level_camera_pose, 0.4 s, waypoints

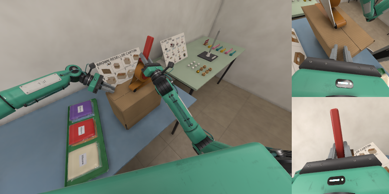R -12 288 550, -50 -40 77, 68 37 63, 22. L -199 454 455, 83 56 1, 1 0 -100, 20. Base. Head -11 49. Camera 698, 0 75 66, 100 0 0
R497572387450460577568537563022 L450614364583556501501500400020 B500500500 E500500

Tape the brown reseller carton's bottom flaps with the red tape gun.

R490573381449460576569535564000 L450615364582557501501500400020
